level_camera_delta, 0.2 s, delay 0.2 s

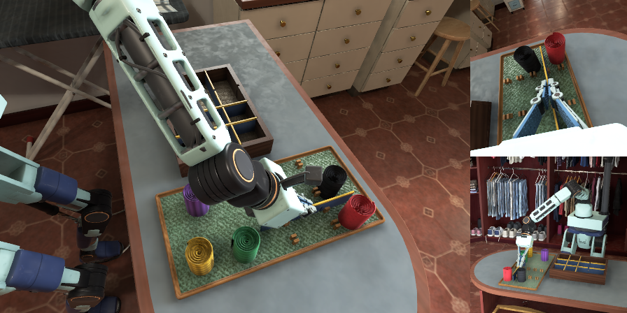R 165 509 253, 61 76 22, 34 0 -94, 2. Base. Camera 567, 3 80 60, 100 -3 0

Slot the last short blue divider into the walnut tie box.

R499440501500500500498 B500500500
